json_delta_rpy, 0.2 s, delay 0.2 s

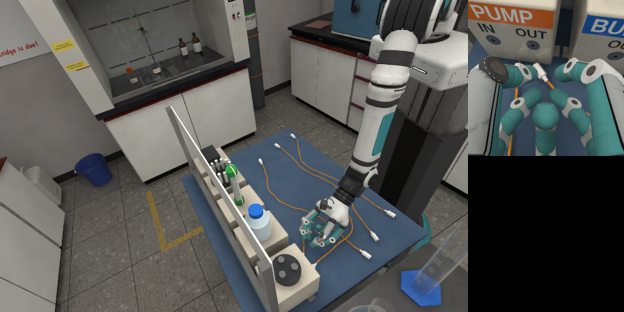R 605 372 53, 74 32 -59, -21 -73 -65, 25, tips 0 -28 146, 27 -9 147, 7 10 147, 12 -17 93, -12 -4 147. Base. Camera 799 718 775, -4 -75 -66, -96 20 -18

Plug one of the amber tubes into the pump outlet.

{"arm": {"position": {"x": 0.1, "y": -0.3, "z": -0.6}, "middle": {"middle_x": 0.5, "middle_y": 1.0, "middle_z": 0.0}, "little": {"little_x": -0.9, "little_y": -0.5, "little_z": 0.0}}}
